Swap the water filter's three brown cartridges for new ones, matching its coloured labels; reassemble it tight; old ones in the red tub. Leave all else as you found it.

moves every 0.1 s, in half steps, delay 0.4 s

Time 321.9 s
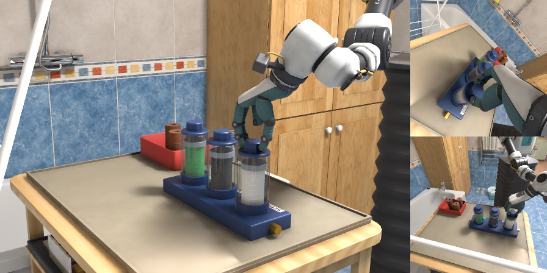C515 R526565482499600500434499575032t516523624i524569626m506571626r490543556l478542551e594523526

R502498501502386500500t500496500i500506499l501498506
R502496501500382502500i500501500m500501500r500499506
R502496501499382502500i500498500r500500504l501500502
R502496501498382500500m500498500r499500503l500500502
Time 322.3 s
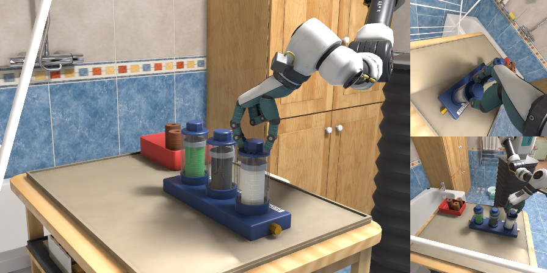C515 R527565481501600500408501539047t516516624i523578625m506578625r490542558l478541552e599534533

R502496501500382500500r500500502
R502496501500382500500r500500502
R502496500500380500500l500500502
R502496500500380498500t499501500r500499501
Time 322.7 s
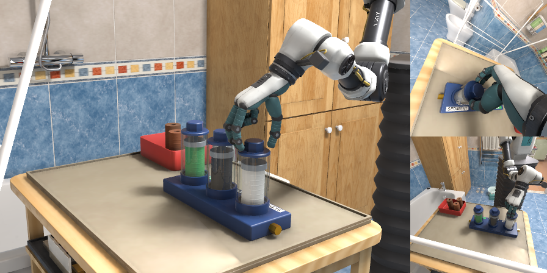C515 R527566482500600500409500459049t516514624i523579625m506579625r490541563l479540556e599545548

R504494501500380498500r500499501
R502494501500380498500l501500501
R502494501500386498500t500510500i500490500m500490500
R502494501500398498500t501512499i500495500m500495499l501500500
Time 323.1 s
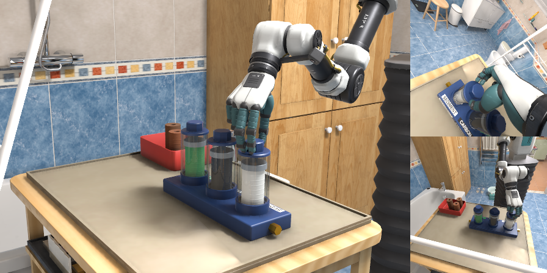C515 R527566482499600501468501405049t515515624i523578625m506578625r490541565l478539559e585544558

R504494501500406498500t500502500i500498500m500498500
R504494501500420498500i500496500m500496500
R504494499500434498500i500496500m500497501
R504494501500448500500m500496500
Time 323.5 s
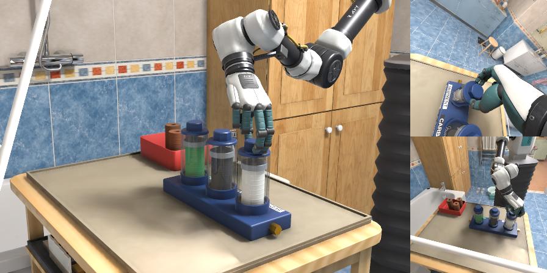C515 R527566482499600501537501407039t515519624i523574625m506574625r490540566l479539560e574535556

R504494501500468500500t501514498i500495499m500496498
Rt503537488i498484495m500485493r500500497l500500498
Rt506552474i497474490m499477489
Rt507553472i497472489m499476489r500500497l500500497
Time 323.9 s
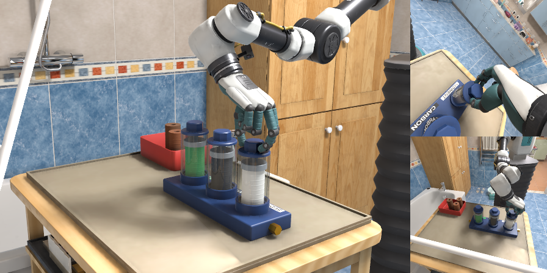C515 R527566481500600500581500441036t515518624i523569625m506570625r490540566l479539559e568515541

Rt508552471i496471488m499475488r500500497
R507496502500514502500t508552471i495471488m498474488r500500497l501501498
R506496500500534502500r500500497l501501498
R504496501500552500500i504469487m502477488r500500497l500501498
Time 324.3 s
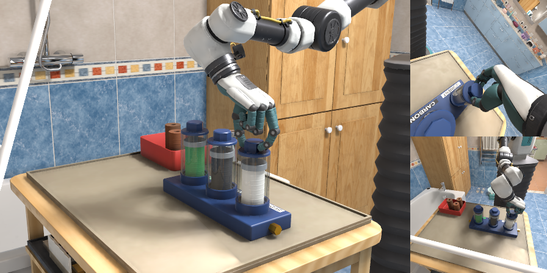C515 R526566482500600500584500445029t514524624i524568625m506567624r490540563l479539558e567512539

R507496504501570498500
R508496506500584498500t505554469i501471488r500501497l500500498
R507498504500596500500
R509498502502608500500m497475487l500501498
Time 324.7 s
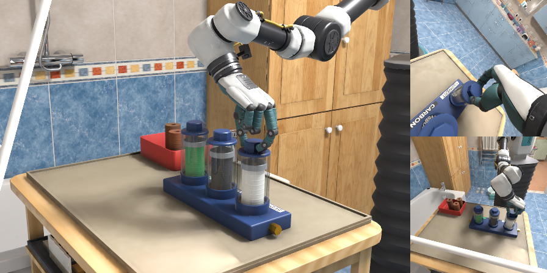C515 R526566481499600500575501434029t517523624i519568625m507566624r490540560l479540555e568518543

R508498500502618500500
R506498499500622500500t512553470m498474486r499501499l500501499
R504496499500622500500i500470488m504477488
R504496499500622500500
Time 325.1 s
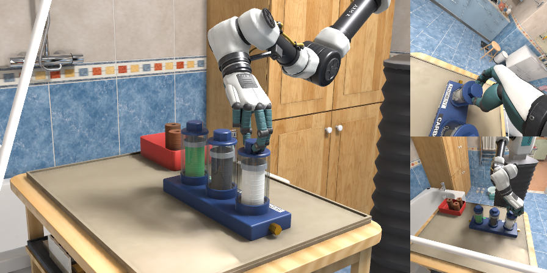C515 R527566482499600500517500401029t510524624i521568625m507567625r491541557l479541552e576537558

R508496498500620500500
R508496498500620502500t514552470i492476490m500474487r500501500
R508496498500620502500
R506496499500620502500t519552470
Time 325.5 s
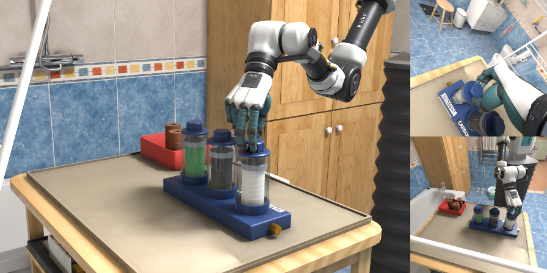C515 R526566482500600501446501416027t510524624i526567625m504566624r490542556l478542551e587545558

R506496499500616500500i492475489
R506496499502606500500
R506496499502592500500
R506494499500580500500t520552469i493473488
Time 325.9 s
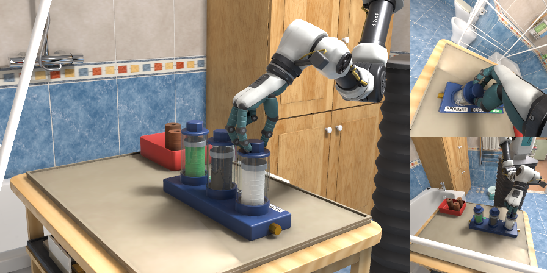C515 R527566482500600500400500492026t508525623i528565625m503567624r490543556l478542551e601542542

R506494500500568500500
R509494502500556500500t526551469m501471485
R512494505501540498500
hold
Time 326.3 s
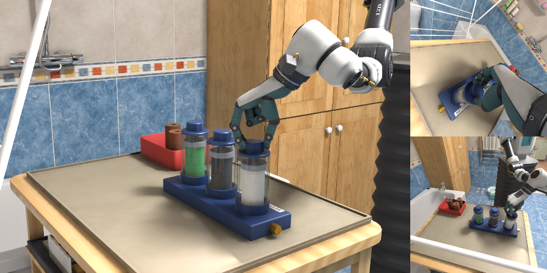C515 R526566482500600500412500548025t504526622i527564624m503568624r490543556l478542551e599533533

R513492503499512496500t533551471m497470485
hold
hold
R513494503t526541484i497482493m499477490
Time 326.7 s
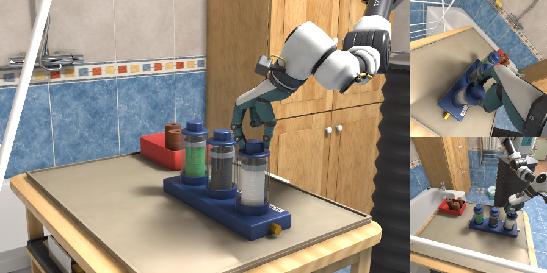C515 R526566481499600501430499572023t496527620i524563624m509569624r490543556l478542551e595524526

Rt509512499i499495499m500493498
Rt500499500i500501500m500501500
Rt500496500i499503500m499502500
R511494503t501492500i499504500m499503500
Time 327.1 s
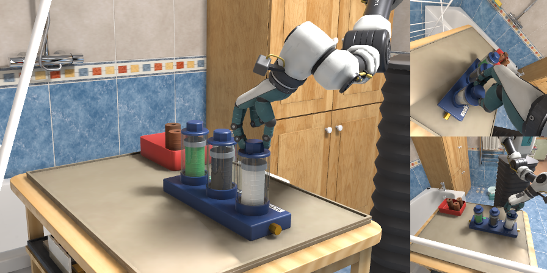C515 R526566481499600500430499572023t495528620i524563624m507569624r490543556l478542551e595524527

R510494506t511481502i498516500m499513500r500499504l500500503
R508494506t514486503i497518500m498514500l501498505
R505490503t515494503m499510500r500498507l500499503
R500480502500500500500t510491502i498513500m499511500l501498505
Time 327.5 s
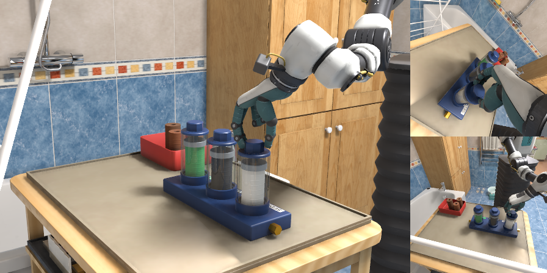C515 R526566481500600500432500573030t495526621i526567625m508574625r490543556l478542551e594523526

R498464500500496500500i500505500m500505500r500499505l501498503
R495444505500482500500t503493500m500501500r500500502l501499503
R493426514500468500500t502498500m500497500r500500502l500500502
R487424528500462500500
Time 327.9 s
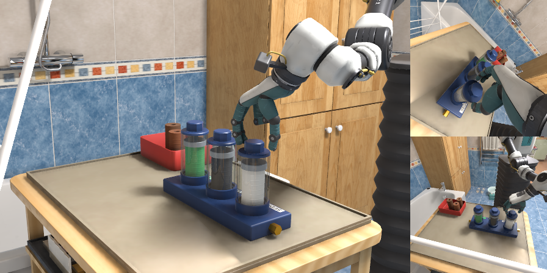C515 R528565482500600500433500574060t510512624i524586625m506588625r490541562l478540555e594523526

R481428538500462502500
R478442536500466502500
R482458527500474500500
R491476515500486500500
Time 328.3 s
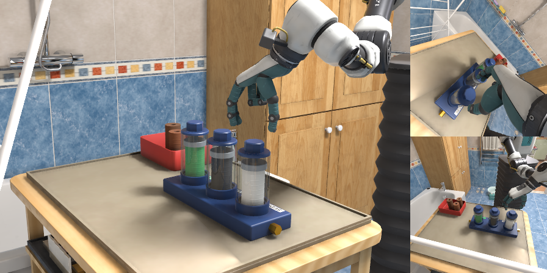C515 R526553483501600500422501563070t514504624i524589625m506590625r490540566l479539559e594525527

hold
hold
hold
hold
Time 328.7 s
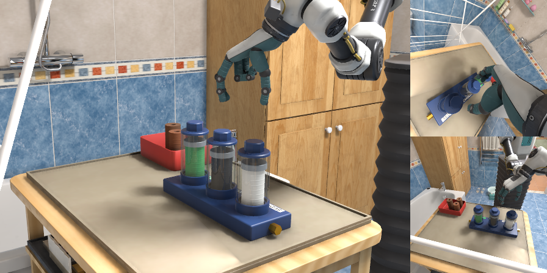C515 R521543490500600500411500545070t515504624i524589625m506589625r490540566l479539560e592529532

hold
R500498502
hold
hold
hold
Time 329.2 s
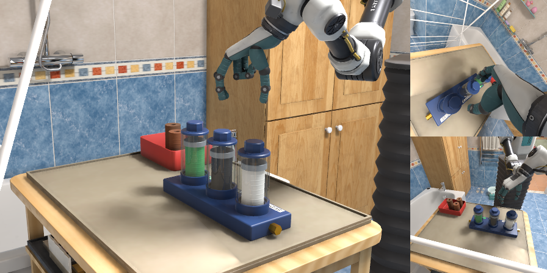C515 R521543490500600500411500545070t515504624i524589625m506589625r490540566l479539560e592529533

hold
hold
hold
hold
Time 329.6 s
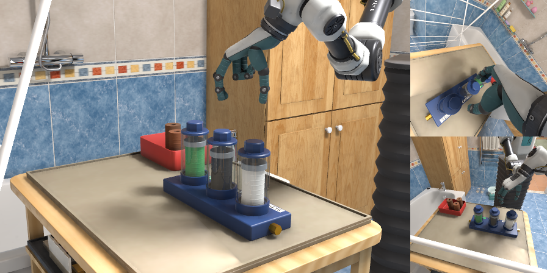C515 R521543490500600500411500545070t515504624i524589625m506589625r490540566l479539560e592529533

hold
hold
hold
hold
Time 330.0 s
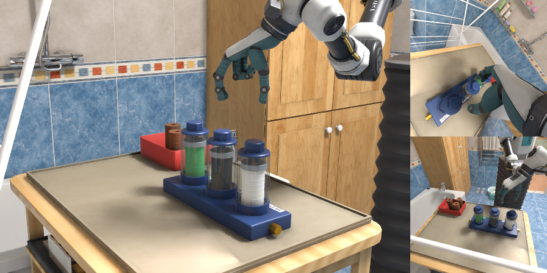C515 R521543490500600500411500545070t515504624i524589625m506589625r490540566l479539560e592529533

hold
hold
hold
hold
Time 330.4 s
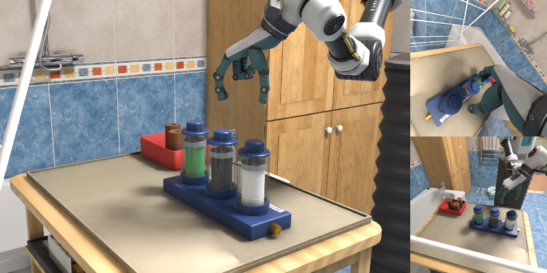C515 R521543490500600500411500545070t515504624i524589625m506589625r490540566l479539560e592529533

done
